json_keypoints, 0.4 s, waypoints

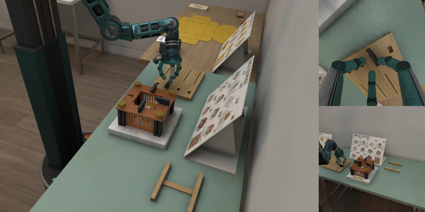R 480 130 74, 0 0 -100, -44 90 0, 33, tips 0 -25 152, 22 12 153, -21 12 153. Base. Camera 758 -937 768, -23 75 -62, 94 33 5
{"arm": {"points": [479.5, 129.6, 194.0, 491.6, 106.0, 74.0, 468.0, 153.7, 74.1], "thumb": [0.0, -25.2, 152.4], "index": [21.6, 12.5, 152.7], "middle": [-21.3, 12.3, 152.5]}, "base": [0.0, 0.0, 0.000]}

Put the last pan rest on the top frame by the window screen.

{"arm": {"points": [479.1, 128.6, 159.4, 491.2, 104.9, 39.4, 467.5, 152.9, 39.5], "thumb": [0.0, -25.3, 152.4], "index": [21.9, 12.3, 152.7], "middle": [-21.7, 12.2, 152.6]}}
